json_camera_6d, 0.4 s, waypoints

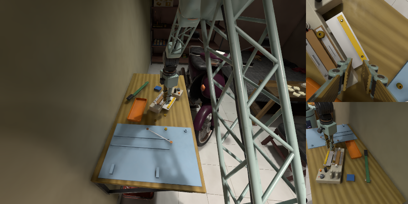R 107 -14 959, 0 74 67, 38 62 -68, 27. Camera 760, 0 -74 -68
{"arm": {"position": [0.107, -0.014, 0.959], "rotation": [0.923, -0.257, 0.286, 0.385, 0.620, -0.684], "gripper": 0.027}}

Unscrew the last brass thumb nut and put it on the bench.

{"arm": {"position": [0.118, -0.075, 1.007], "rotation": [0.955, 0.203, -0.217, -0.297, 0.644, -0.705], "gripper": 0.027}}
